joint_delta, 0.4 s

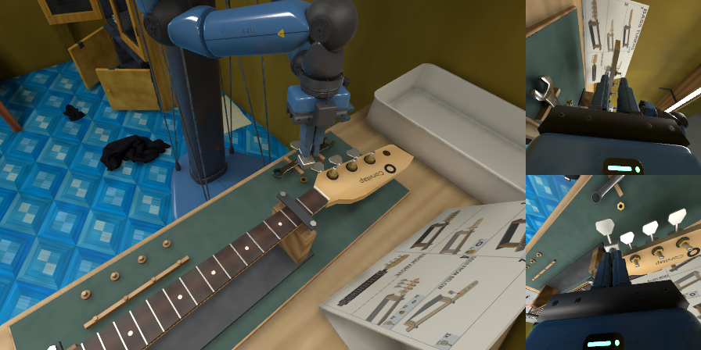R joints -19 6 105 -7 -105 45, 473 -108 193, 13 -8 -99, 47 88 -1, 7. L joints -18 -23 79 -2 35 -88, 413 101 134, 94 -33 0, 0 0 100, 20. Torso joints 830. Base. Camera 697 -456 605, -44 44 -78, 66 75 6

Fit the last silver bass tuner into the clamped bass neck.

R384580387500529565493 L501500500499500501500 B500500500
